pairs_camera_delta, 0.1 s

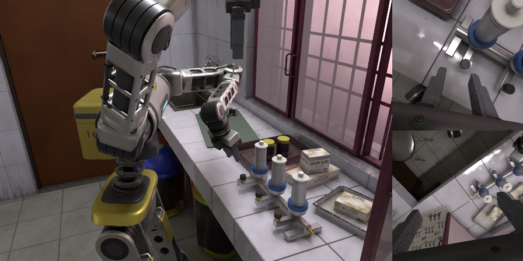R 85 -176 675, 4 92 40, 6 -40 91, 110. L 131 89 1117, 38 71 59, 59 30 -75, 34. Base. Camera 1506, -4 -92 -40

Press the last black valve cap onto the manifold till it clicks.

R: position x=+0 y=+0 z=+0 | L: position x=-16 y=-28 z=-3 rotation rx=+0.1 ry=-0.3 rz=+0.2 | base forward=+0 left=+0 turn_left=+0.0
